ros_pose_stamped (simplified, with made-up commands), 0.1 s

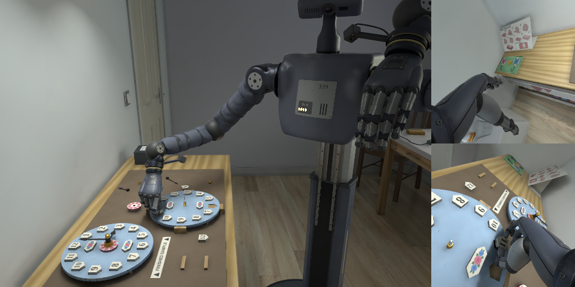R 462 -403 46, 1 -1 -100, 77 64 0, 13, tips 18 27 106, 18 66 108, 7 45 63, -10 42 56, -22 42 51. L 476 268 456, 0 0 -100, -100 0 0, 96, tips 15 12 123, 21 -106 124, 4 -106 125, -12 -107 122, -28 -104 102. Base. Camera 1042 403 607, -71 -64 -30, -66 75 -2
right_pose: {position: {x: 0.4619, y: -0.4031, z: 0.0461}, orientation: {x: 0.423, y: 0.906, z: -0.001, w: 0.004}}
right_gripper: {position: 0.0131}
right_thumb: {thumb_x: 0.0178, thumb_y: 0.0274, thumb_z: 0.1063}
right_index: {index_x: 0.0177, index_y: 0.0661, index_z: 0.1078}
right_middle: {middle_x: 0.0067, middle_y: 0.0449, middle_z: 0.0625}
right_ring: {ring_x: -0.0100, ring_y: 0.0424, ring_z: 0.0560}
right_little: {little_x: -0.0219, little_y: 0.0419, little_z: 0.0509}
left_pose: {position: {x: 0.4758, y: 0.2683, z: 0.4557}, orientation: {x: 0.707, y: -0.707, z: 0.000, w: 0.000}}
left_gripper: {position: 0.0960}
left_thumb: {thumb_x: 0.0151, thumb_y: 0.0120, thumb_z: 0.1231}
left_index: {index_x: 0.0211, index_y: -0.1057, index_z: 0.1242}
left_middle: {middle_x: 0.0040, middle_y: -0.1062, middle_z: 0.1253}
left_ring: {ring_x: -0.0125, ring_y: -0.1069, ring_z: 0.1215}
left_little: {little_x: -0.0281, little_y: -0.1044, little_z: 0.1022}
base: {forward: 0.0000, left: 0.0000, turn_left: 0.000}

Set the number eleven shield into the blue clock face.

right_pose: {position: {x: 0.4619, y: -0.4038, z: 0.0462}, orientation: {x: 0.421, y: 0.907, z: -0.001, w: 0.004}}
right_gripper: {position: 0.0000}
right_thumb: {thumb_x: 0.0180, thumb_y: 0.0326, thumb_z: 0.1039}
right_index: {index_x: 0.0187, index_y: 0.0597, index_z: 0.1055}
right_middle: {middle_x: 0.0066, middle_y: 0.0444, middle_z: 0.0632}
right_ring: {ring_x: -0.0105, ring_y: 0.0419, ring_z: 0.0567}
right_little: {little_x: -0.0216, little_y: 0.0419, little_z: 0.0508}
left_pose: {position: {x: 0.4755, y: 0.2681, z: 0.4558}, orientation: {x: 0.707, y: -0.707, z: 0.000, w: 0.000}}
